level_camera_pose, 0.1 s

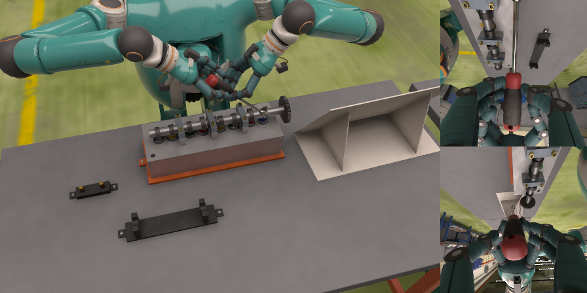R -5 640 698, 73 66 18, -23 -1 97, 49, tips 0 -33 145, 12 33 146, -12 33 146. L 21 665 705, -61 78 -15, 22 -1 -98, 21, tips 0 18 144, 12 -19 146, -12 -20 145. Base. Camera 991, -1 78 62, 100 1 0
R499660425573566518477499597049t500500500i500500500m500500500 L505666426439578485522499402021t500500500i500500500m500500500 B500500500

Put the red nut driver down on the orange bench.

R496657424573566518477499597049m500501500 L505666426439578485522499402006t500485494i500512496m500513495
